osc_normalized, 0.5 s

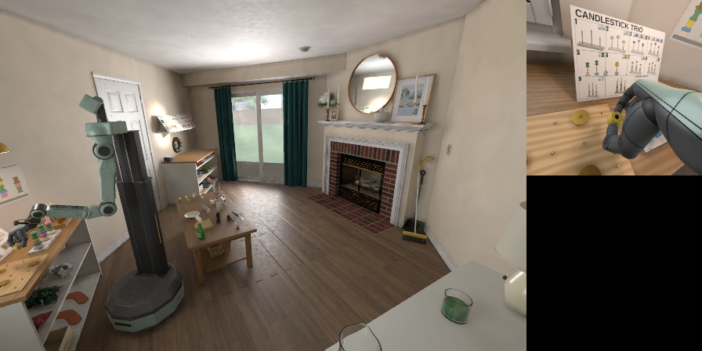R 452 -392 113, 33 -2 -94, -7 -100 0, 14, tips 23 33 129, 23 78 131, 8 54 76, -13 50 68. Base. Camera 1353 1292 853, -94 -16 -29, -15 99 -4

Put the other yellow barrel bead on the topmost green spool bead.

[-0.518, -0.281, 0.376, -0.003, 0.004, -0.124, 1.00, 0.000, 0.000, 0.000, 0.000, 0.000, 0.000, 0.000, 0.000, 0.000, 0.000, 0.006, -0.002, 0.000, 0.000, 0.000]
